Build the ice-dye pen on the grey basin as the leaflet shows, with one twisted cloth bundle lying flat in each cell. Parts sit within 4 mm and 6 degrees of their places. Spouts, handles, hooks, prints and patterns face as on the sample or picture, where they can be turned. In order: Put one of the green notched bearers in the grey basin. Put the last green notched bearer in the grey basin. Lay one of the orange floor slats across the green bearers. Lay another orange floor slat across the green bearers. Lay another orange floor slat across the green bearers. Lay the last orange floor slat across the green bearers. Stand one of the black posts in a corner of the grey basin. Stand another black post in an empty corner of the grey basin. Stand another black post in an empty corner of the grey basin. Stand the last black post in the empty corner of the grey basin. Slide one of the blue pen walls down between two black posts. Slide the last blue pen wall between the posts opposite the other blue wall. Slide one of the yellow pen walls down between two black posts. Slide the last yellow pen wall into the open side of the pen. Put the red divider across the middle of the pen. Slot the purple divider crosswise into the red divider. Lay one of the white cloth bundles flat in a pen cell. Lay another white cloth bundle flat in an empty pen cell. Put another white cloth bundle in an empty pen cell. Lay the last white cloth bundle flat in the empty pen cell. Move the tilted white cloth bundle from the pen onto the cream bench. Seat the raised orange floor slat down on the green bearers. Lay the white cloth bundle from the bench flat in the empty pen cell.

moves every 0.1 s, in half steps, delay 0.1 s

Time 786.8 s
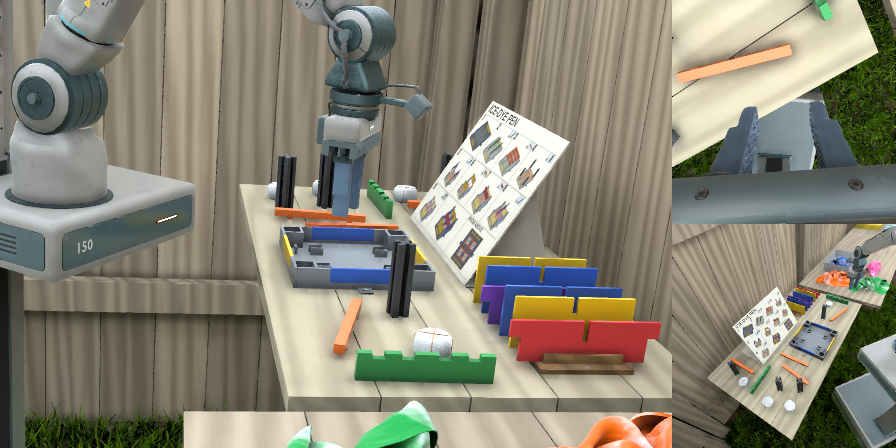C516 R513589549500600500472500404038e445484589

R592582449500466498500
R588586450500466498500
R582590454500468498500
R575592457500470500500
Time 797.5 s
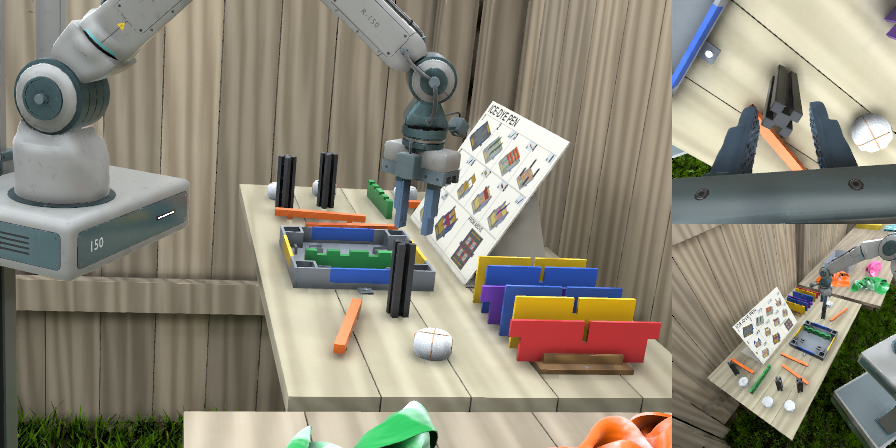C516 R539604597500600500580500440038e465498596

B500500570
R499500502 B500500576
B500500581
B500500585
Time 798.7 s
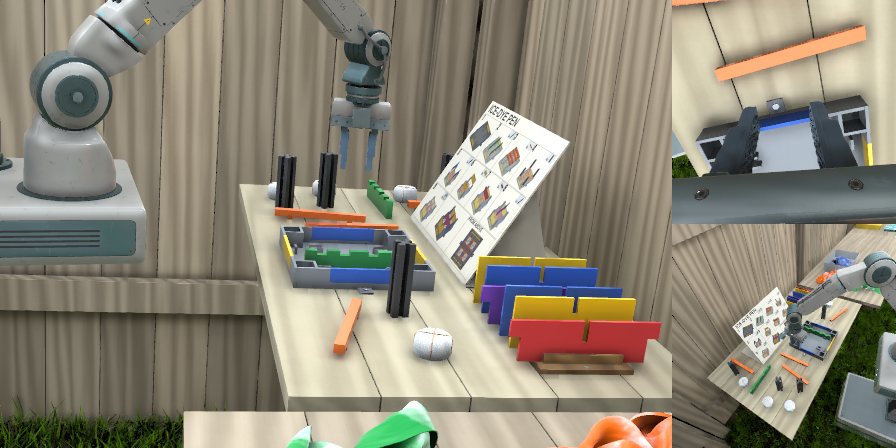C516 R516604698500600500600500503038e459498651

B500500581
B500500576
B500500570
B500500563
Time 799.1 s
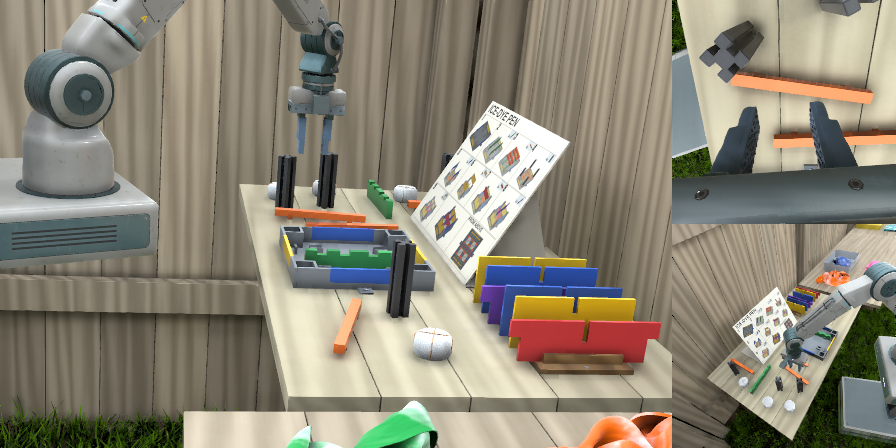C516 R494604725500600500597500526038e449498667

B500500556
R502500499 B500500549
B500500541
R501500497 B500500533
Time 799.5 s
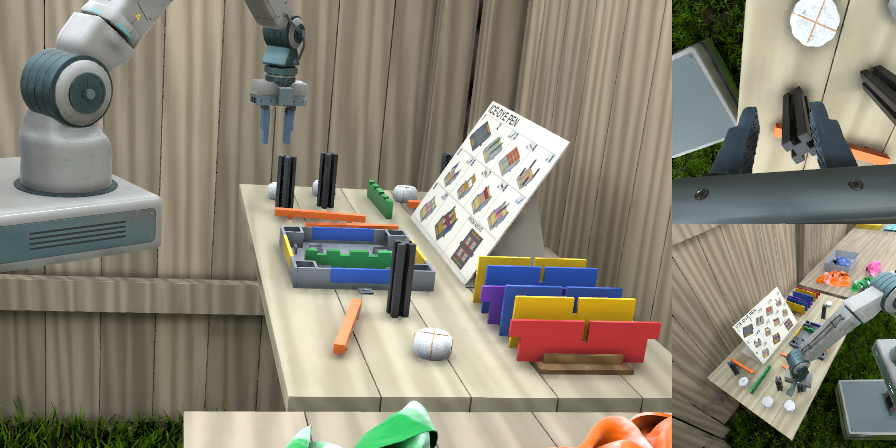C516 R475604742500600500591500541038e440498676

R501500498 B500500524
B500500515
R504500499 B501500506
B509500501
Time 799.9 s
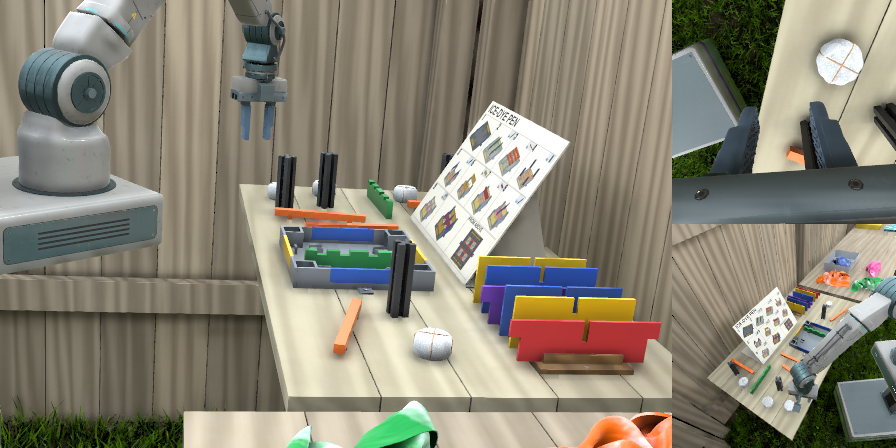C516 R465604748500600500588500548038e436498680

B524500499
B541500499
B553500499
B559500499
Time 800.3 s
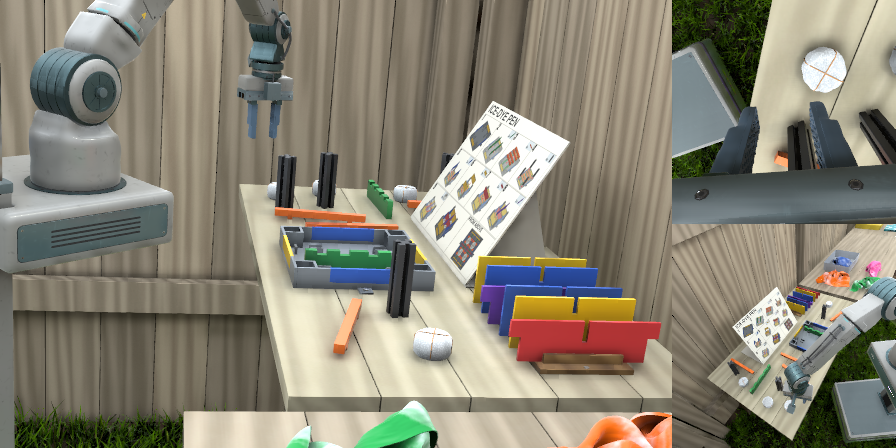C516 R471604753500600501588500548038e441498686

B557500499
B549500499
B535500499
B518500499
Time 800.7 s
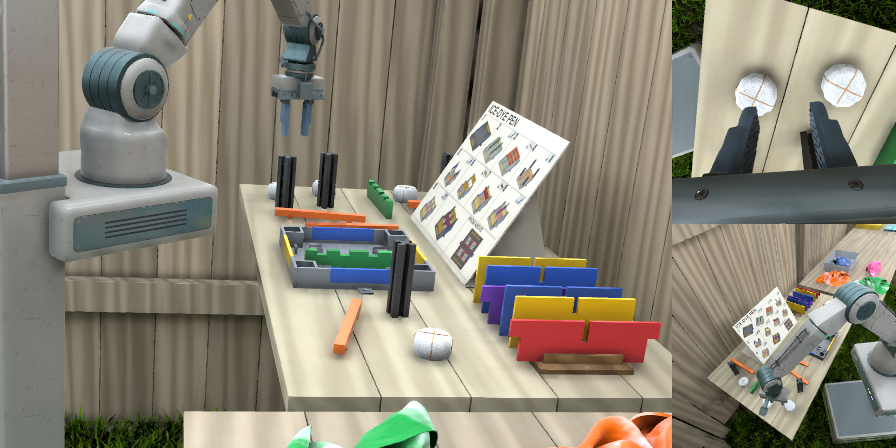C516 R487605769500600500588500548038e457498702

B505500492
R497496497 B499500477
B498500457
R506500499 B499500440
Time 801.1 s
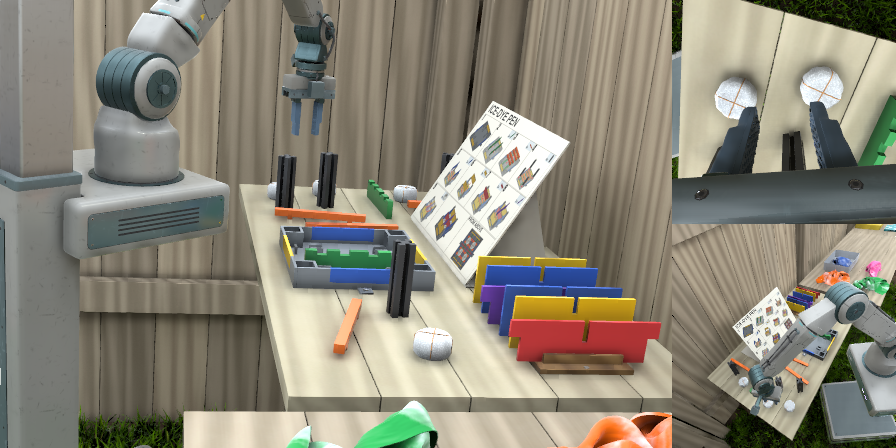C516 R492604771500600500589500546038e462498704

B500500433
R501500497 B501500434
B501500444
B500500459
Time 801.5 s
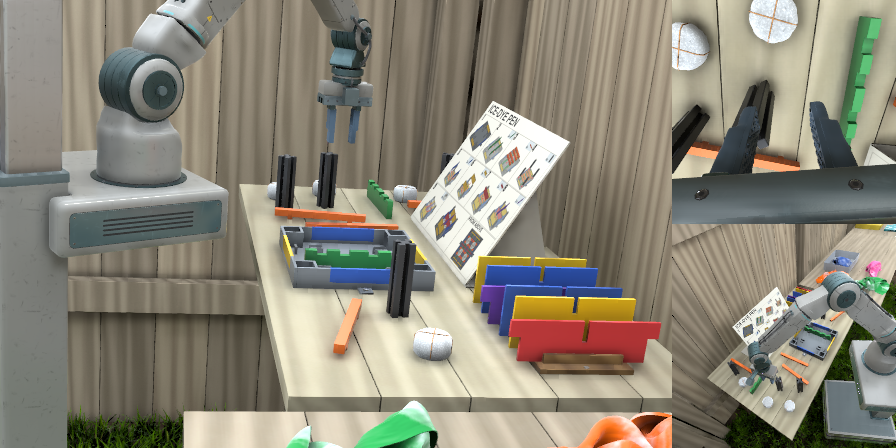C516 R514604754500600500595500530038e472498694

B500500480
R496498502
R497500504
R499500503
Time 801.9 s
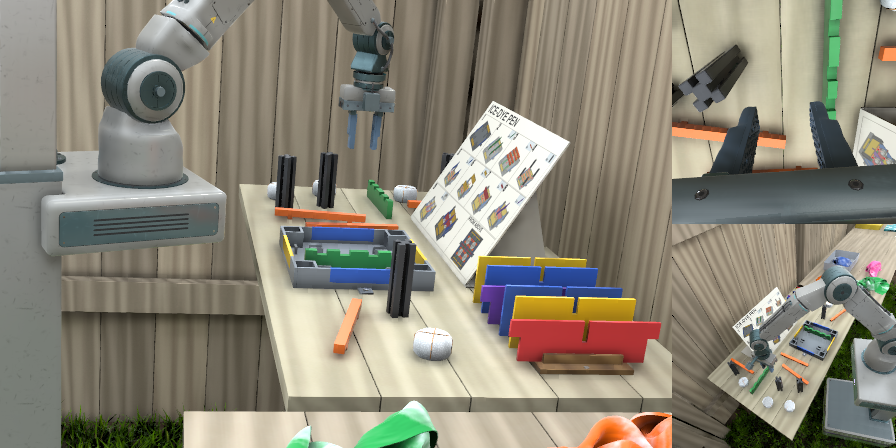C516 R523604746500600501597500522038e476498689

hold
hold
hold
E495500
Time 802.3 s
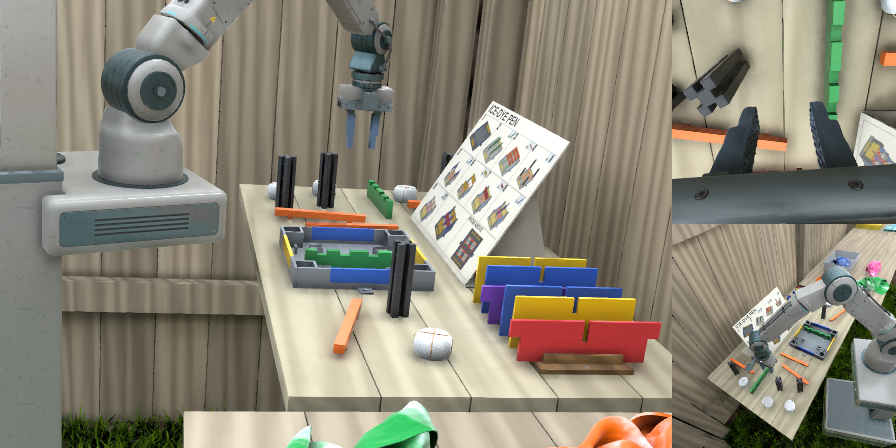C516 R522604747500600500597500523038e476498689

E478500
E448501
E413502
E381502
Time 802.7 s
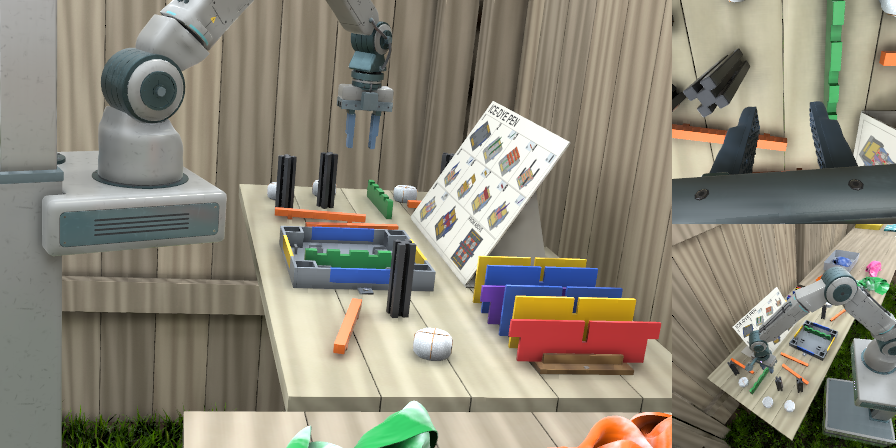C516 R522604747500600500597500523038e476498689

E358502
E347502
E348503
E363503
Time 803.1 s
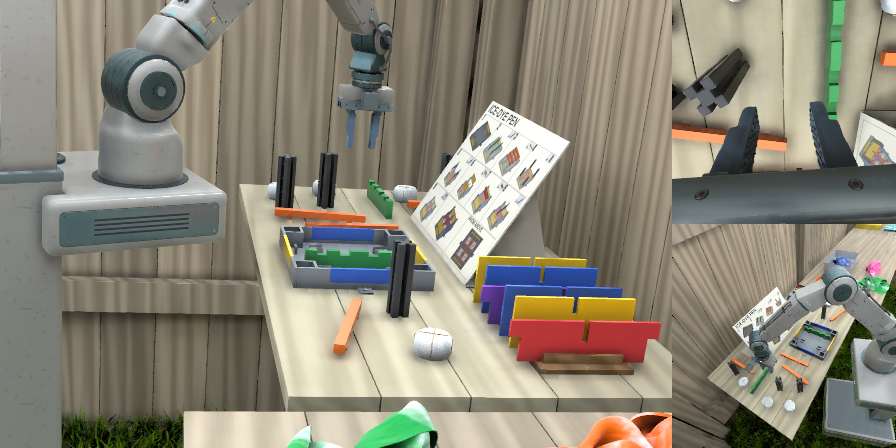C516 R522604747500600500597500523038e476498689

E389502
E425501
hold
hold
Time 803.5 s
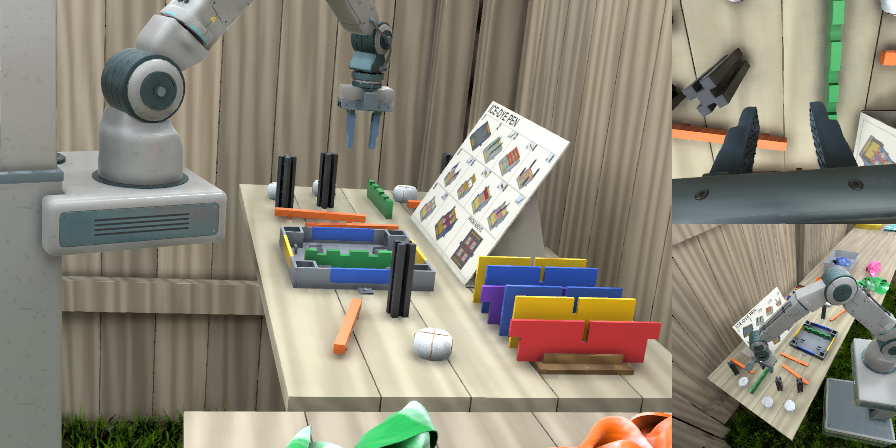C516 R522604746500600500597500523038e476498689

hold
hold
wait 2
R500498500
R506486504
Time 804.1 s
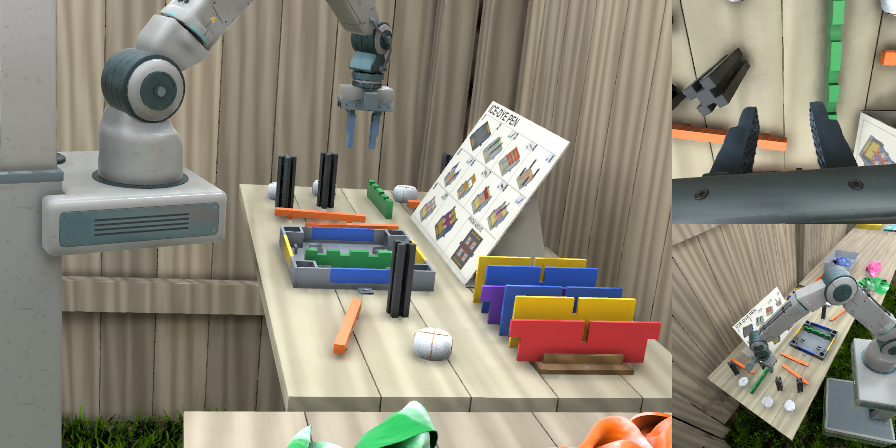C516 R522604746500600500597500523038e476498689

R515476509
R533496520500502500500
R548534529
R556576532500504500500
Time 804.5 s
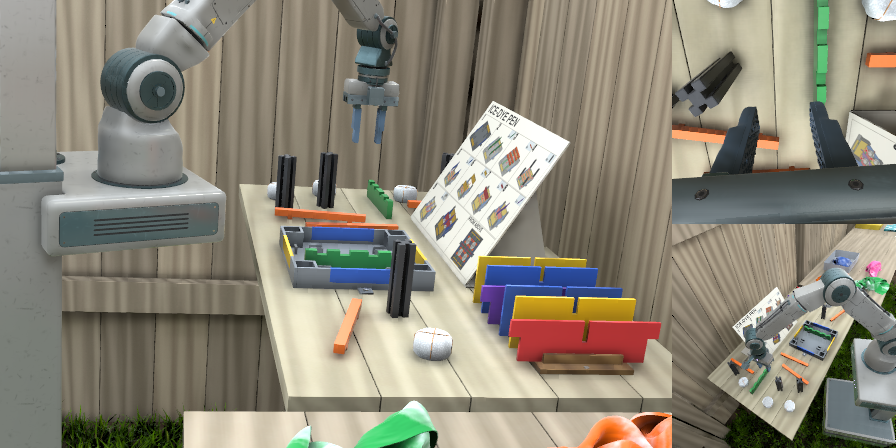C516 R526603749500600500598500522038e477499690

R552594530
R538588521
R521570513500502500500
R508540505
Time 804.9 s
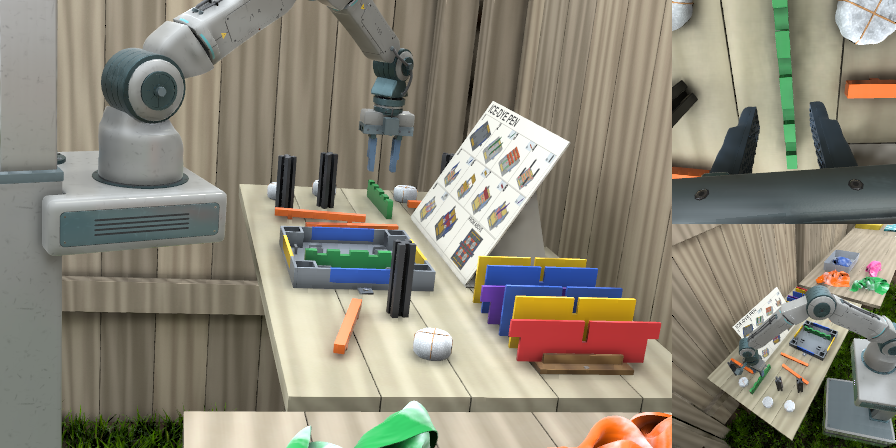C516 R536620754500600500598500521038e486514697

hold
R500500500500500498500
hold
hold
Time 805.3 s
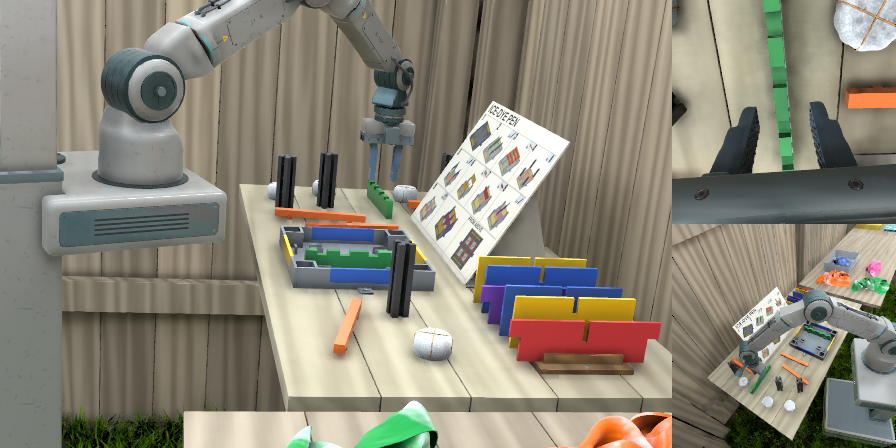C516 R536623755500600500598500520038e487518699

R498514498
R498530496
R496542496
R498542498
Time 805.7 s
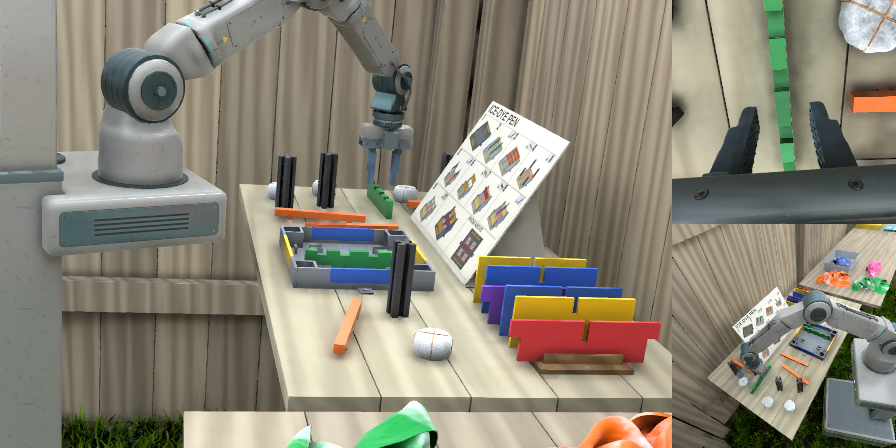C516 R536627755500600500598500520038e488519699

R498538500
R500534502
R500522500
hold
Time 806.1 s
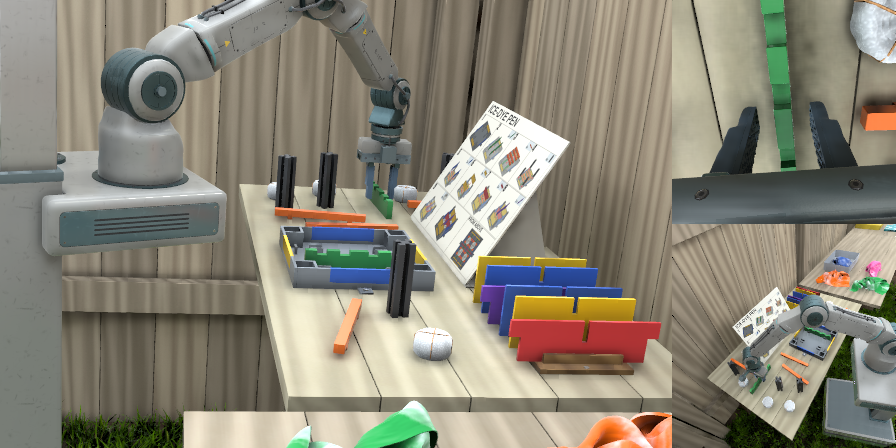C516 R535634755500600500598500520038e489523701

hold
hold
hold
R500500500500500500462
hold
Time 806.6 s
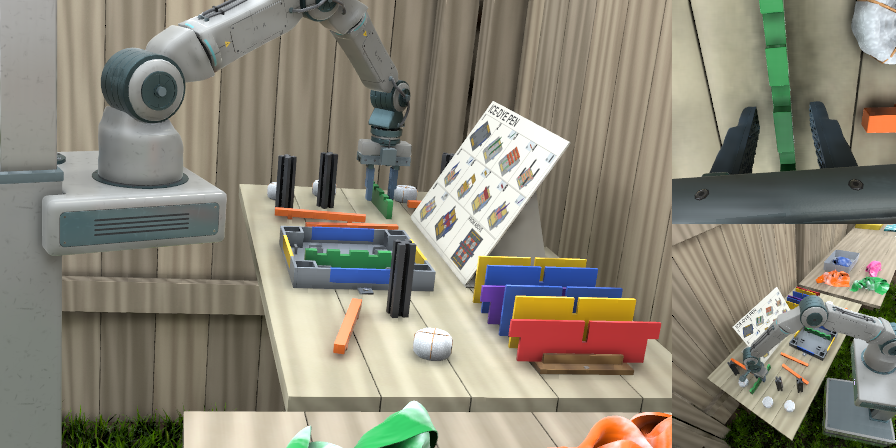C516 R536635754500600500598500520038e489523701

hold
hold
R500488498
R500466496
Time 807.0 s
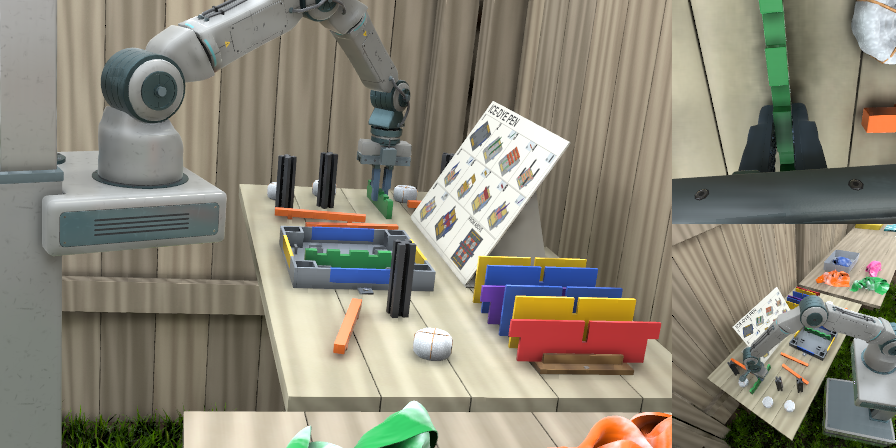C516 R536634754500600500598500520011e489523701

R496448476500510500500
R488444443500526500500
R481452407500542500500
R478460385500552500500
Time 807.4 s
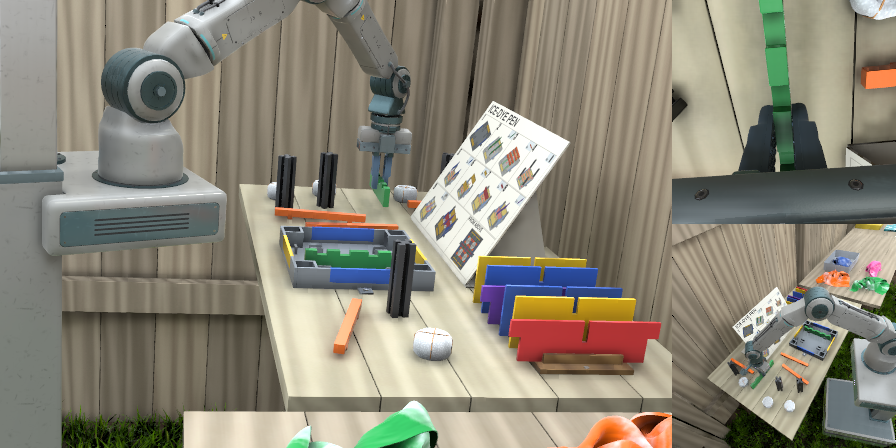C516 R534625747500600500600500509011e487516697

R477470375500560500500
R475478373500564500500
R475484371500566500500
R475488371498566500500
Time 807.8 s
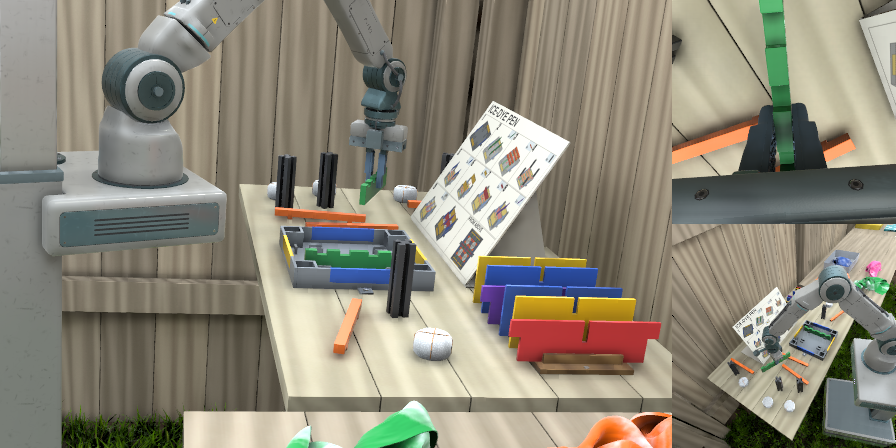C516 R529620723501600501595499468011e481500686

R477490371498568502500
R475492371500568502500
R475494371500568500500
R475496371500566500500
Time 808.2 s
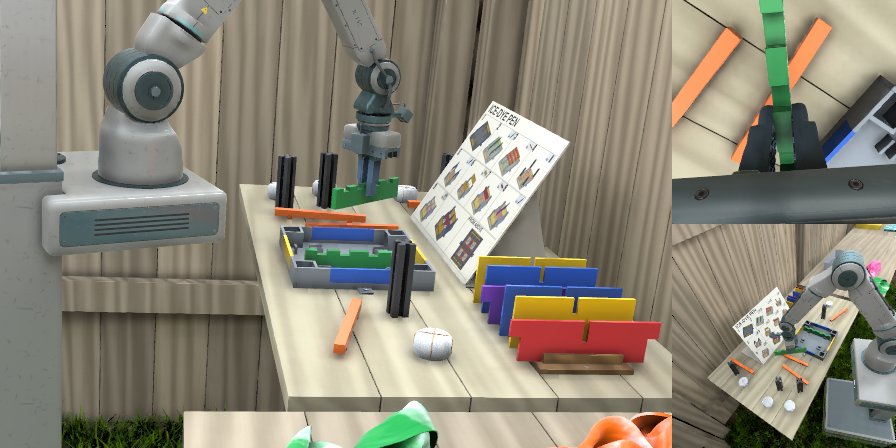C516 R524618697501600501569500428011e475491676

R475500373498564500500
R477506371498562500500
R478514383498554500500
R481524403500542500500
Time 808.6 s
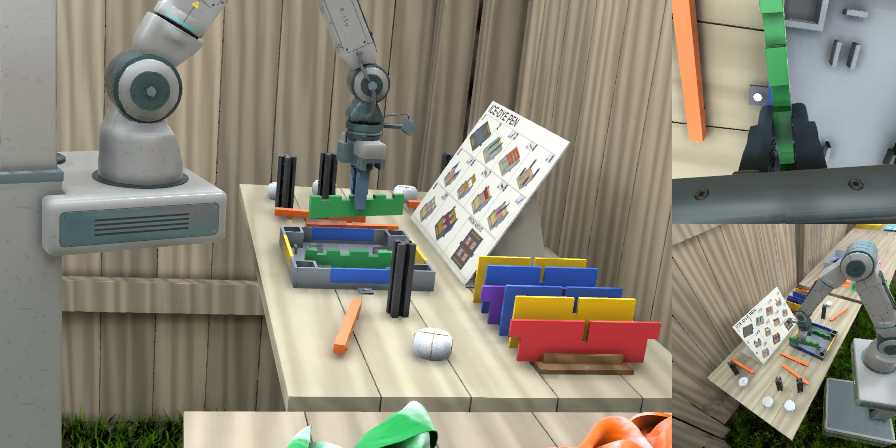C516 R520619671501600500532500405011e472486666

R487536437500526500500
R494548468500512500500
R497542492
R500524500
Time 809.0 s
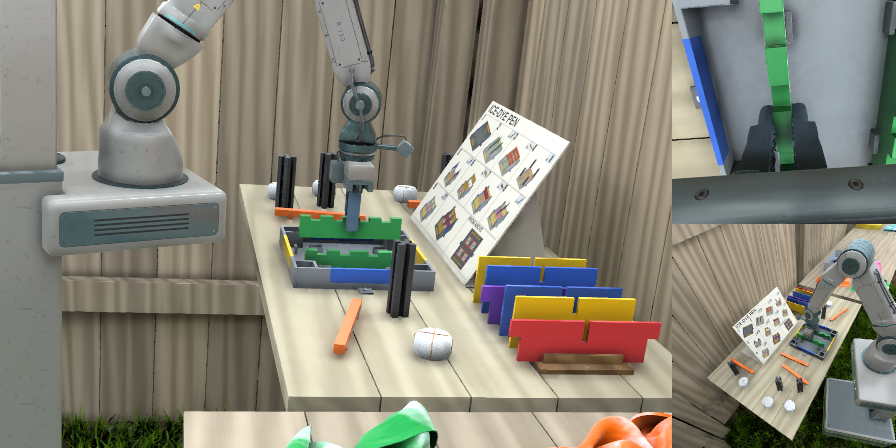C516 R517627660501600500516500401011e477488661

hold
hold
hold
hold
R500506500
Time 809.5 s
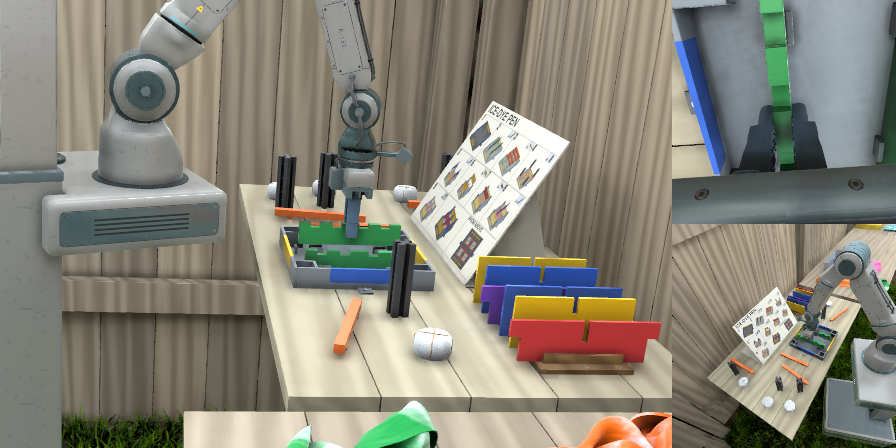C516 R517628660501600500516500401011e479490661

R500514500500502500500
R500518500
R500516500
R498516500
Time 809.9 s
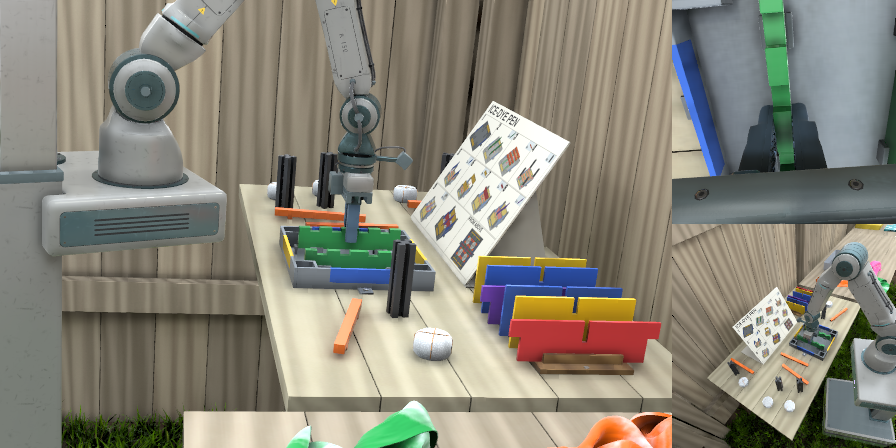C516 R518631660501600500515500401011e481491661

R500516500
R500510500
hold
hold
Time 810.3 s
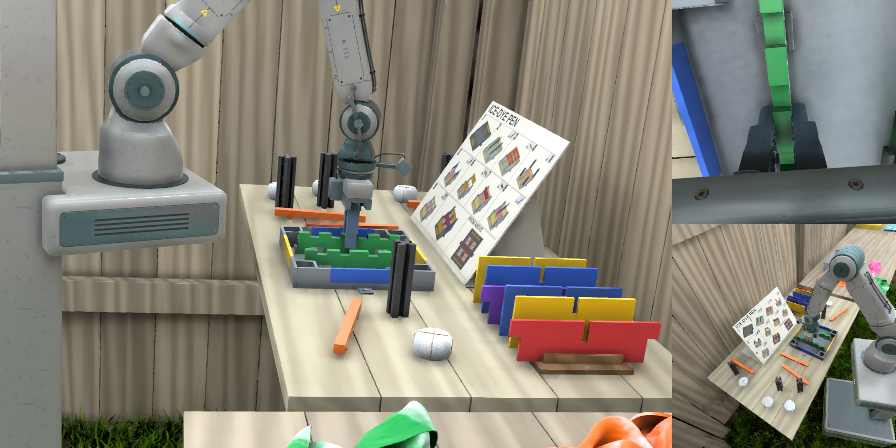C516 R517633660501600500515500401011e484493661

R500502502500500500519
hold
R500500500
hold
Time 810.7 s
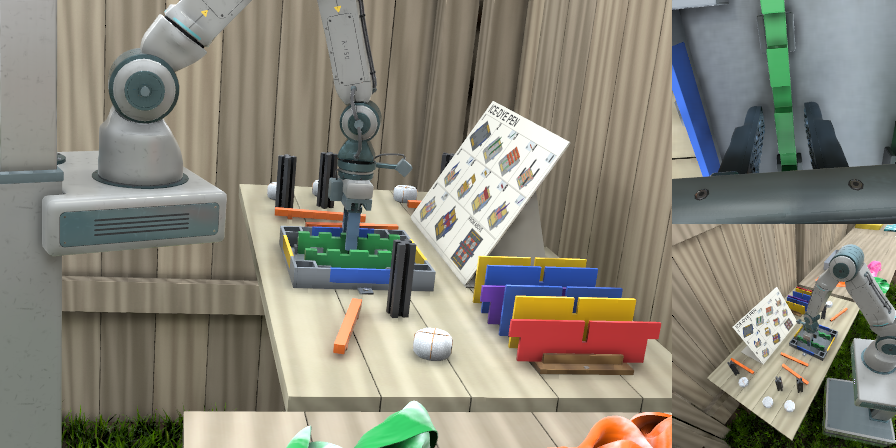C516 R518634660501600500515500401030e484494661

R500484500
R500460500
R495440512
R488436529500498500500
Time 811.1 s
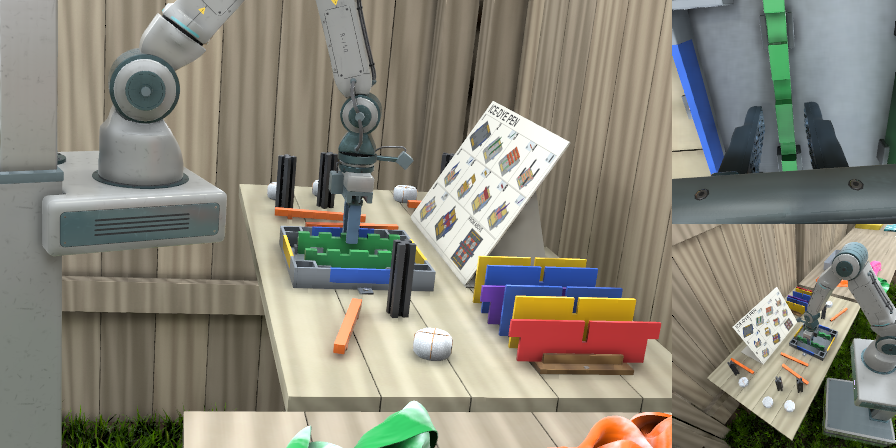C516 R518629660501600500515500401030e481491661

R476454564500498500510
R467480597498496500500
R456506619
R455522624500496502500
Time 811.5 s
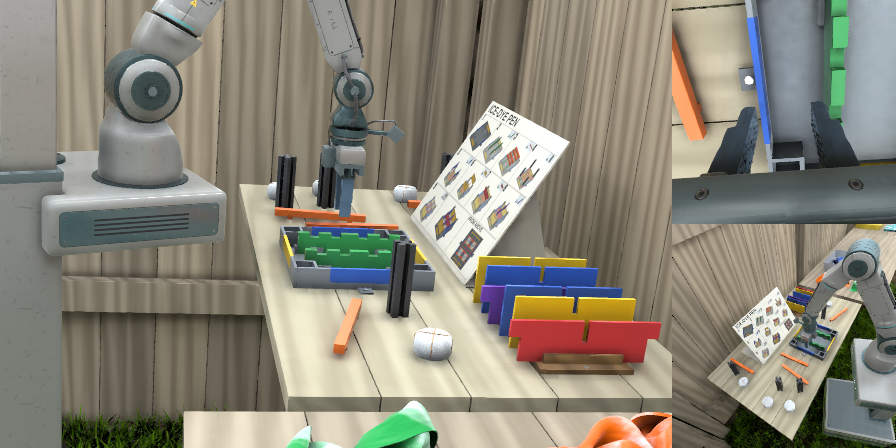C516 R512621674501600500517500402040e470485667

R460530607
R472534582500498502500
R482528551500498500500
hold
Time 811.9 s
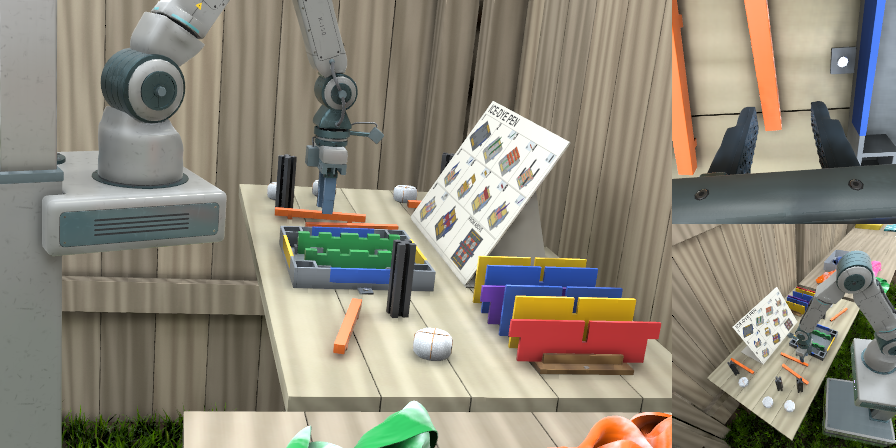C516 R505627694500600499519499402040e469489681

hold
R500498498
hold
R504500502
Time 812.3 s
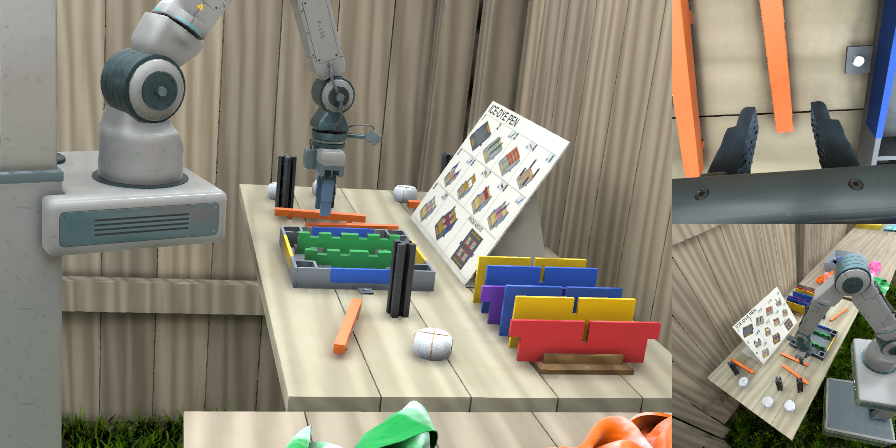C516 R504628696500600500519500402040e469490683

R518502505
R537504507
R557508512
R565514513
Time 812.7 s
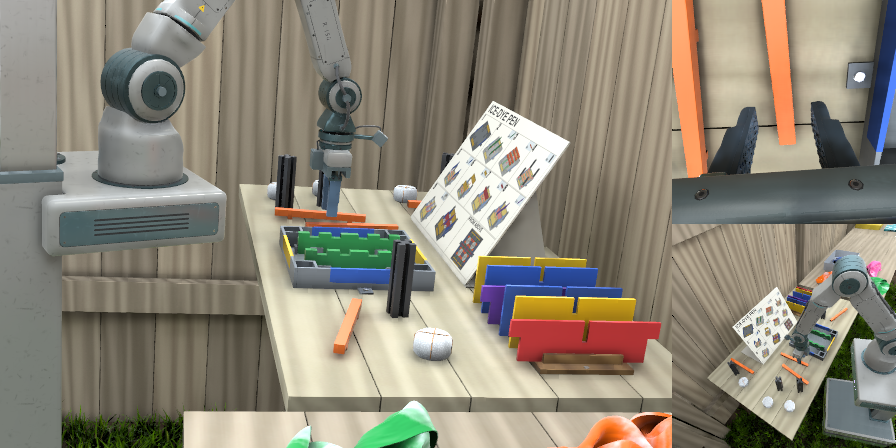C516 R509628697500600500519500402040e471491683

R559524512
R543534511
R523538506
R508536501
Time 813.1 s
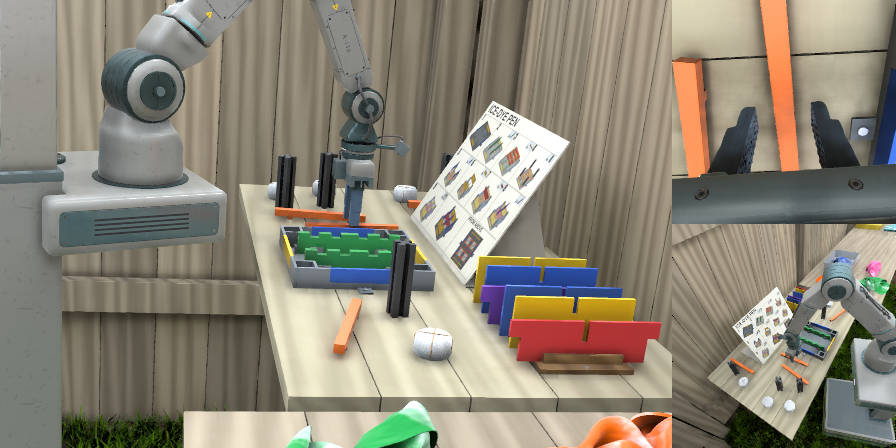C516 R520634699500600500519500402040e478498685

R500524500
hold
hold
hold
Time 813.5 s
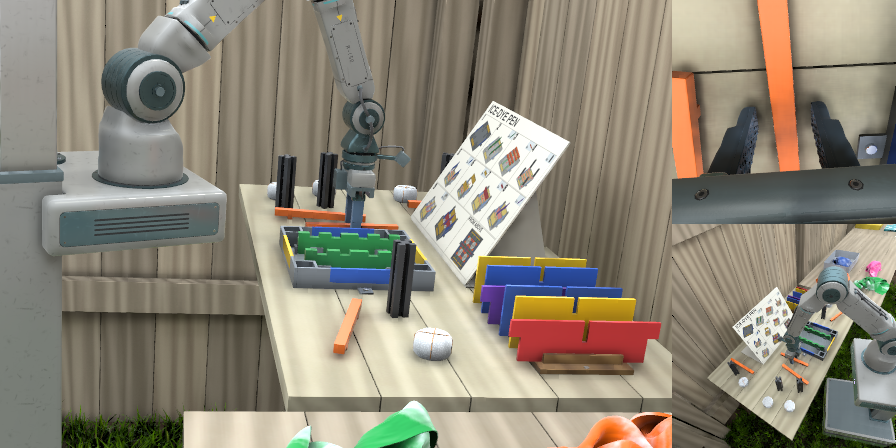C516 R520638699500600500519500402040e481501687

R500500500500500500460
hold
hold
hold
R500484498500504500500
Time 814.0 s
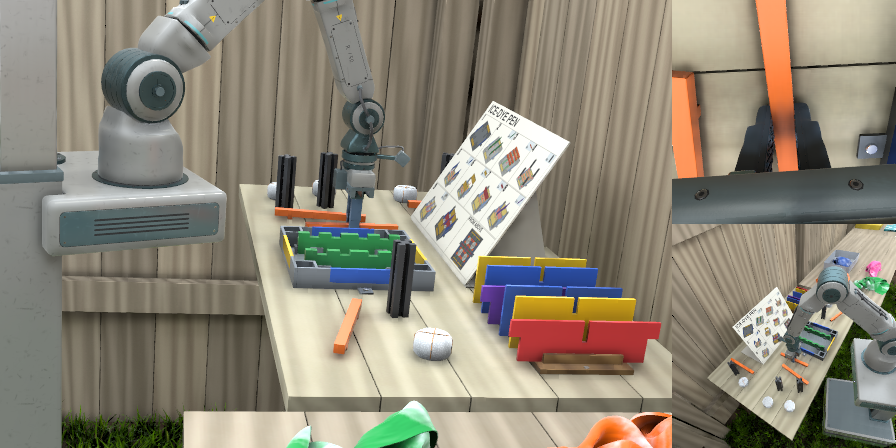C516 R520638699500600500519500402015e481501687

R500460496500514500500
R499430486500532500500
R496408470500552500500e435444485
R494402448500566500500
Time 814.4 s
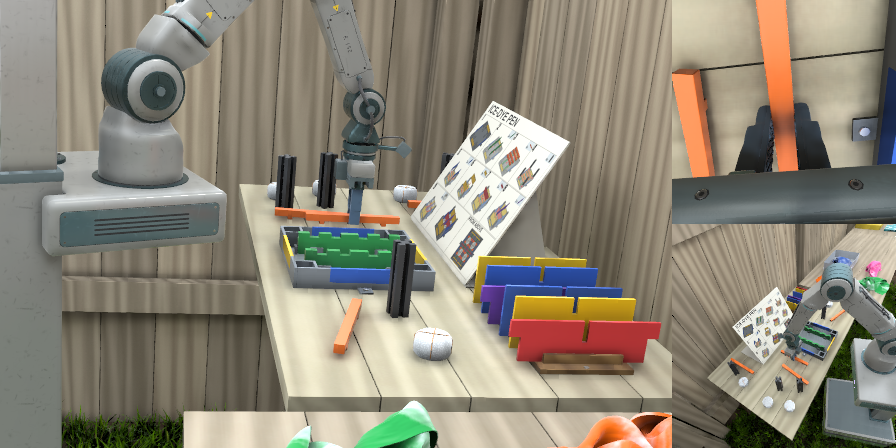C516 R520631698500600500509500400015e477497685

R491412432500572500500
R488432417500572502500
R488450409500574502500
R487466401498574502500
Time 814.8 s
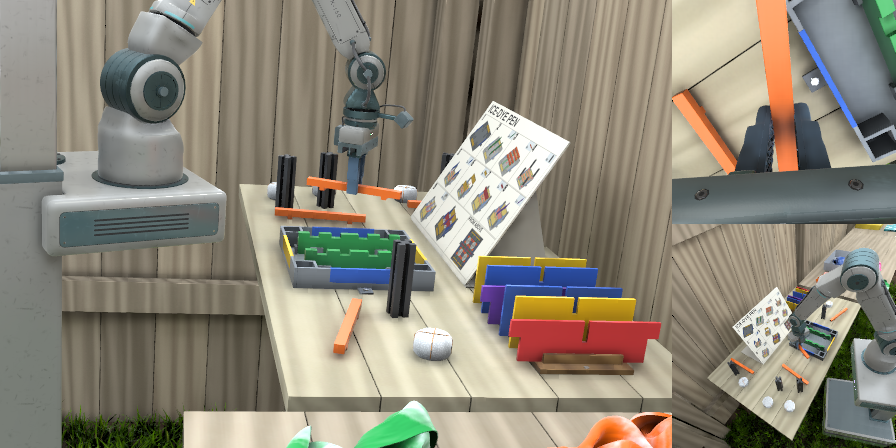C516 R518613686500600501463501407015e464486679

R489480399498574500500
R486494395500572500500
R486508391500572500500
R487530397500572500500
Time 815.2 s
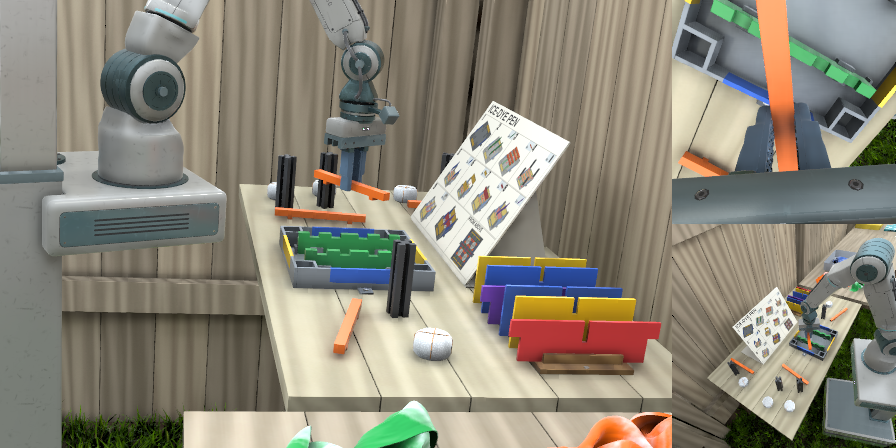C516 R516609666500600501422501438015e461482672

R490560411500570500500
R492578438500554500500
R496578468498530500500
R497556490498512500500
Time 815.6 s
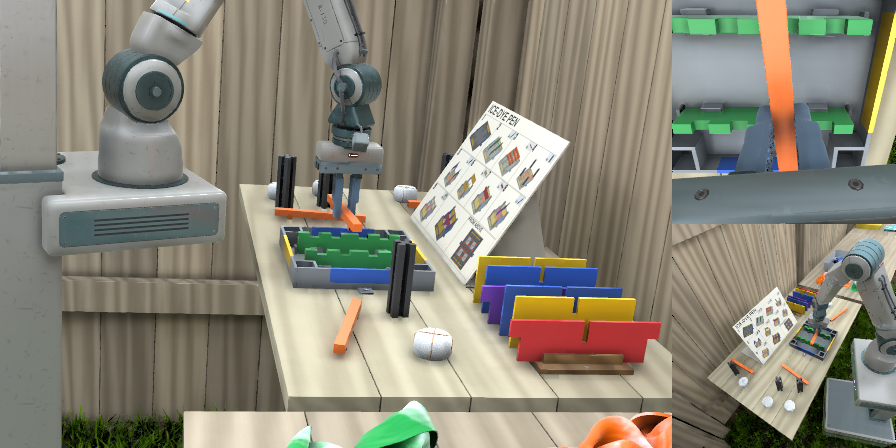C516 R513619648501600502402501479015e471486668

R498528500
hold
hold
hold
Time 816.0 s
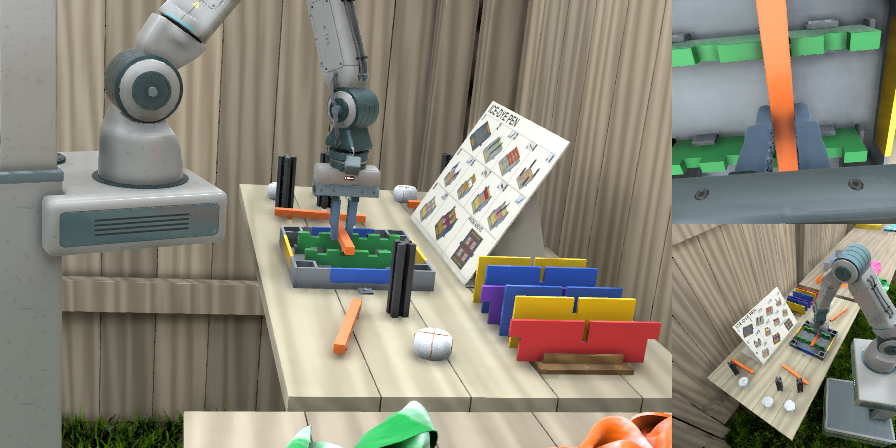C516 R513626646501600501401501485015e477490667

hold
R502506500
R502512500
R500516500
